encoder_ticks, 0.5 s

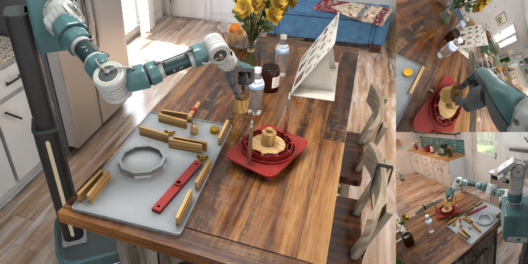R joints 40 66 -22 78 82 -67 -44, 587 -471 241, 16 -18 -97, 81 59 3, 8, tips 16 32 124, 15 63 125, 6 45 62, -10 42 56, -22 42 51. Torso joints 886. Base. Camera 79 -1581 904, 25 79 -56, 95 -31 -2
2504,2802,1793,2938,2983,1285,1546,8,16,32,124,15,63,125,6,45,62,-10,42,56,-22,42,51,886,0,0,2048

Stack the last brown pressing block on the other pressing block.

2676,2648,1710,2667,2706,1358,1738,0,17,46,119,18,49,121,6,45,63,-10,43,56,-22,42,50,886,0,0,2048
